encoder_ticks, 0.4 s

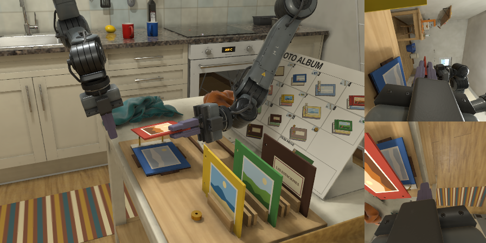R joints -15 -6 -23 105 11 -93 -9, 308 -39 907, -6 20 -98, 33 -92 -21, 0. L joints 18 48 -86 82 30 40 118, 368 128 937, 46 -89 -4, -22 -16 96, 9. Torso joints 612. Base. Camera 1111 113 1283, -92 4 -40, 4 100 1
1876,1979,1784,3245,2173,991,1943,0,2255,2598,1064,2979,2388,2503,3396,9,612,0,0,2048

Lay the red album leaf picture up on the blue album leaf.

1875,1979,1785,3245,2173,991,1943,0,2236,2552,1081,2902,2398,2552,3406,0,612,0,0,2048
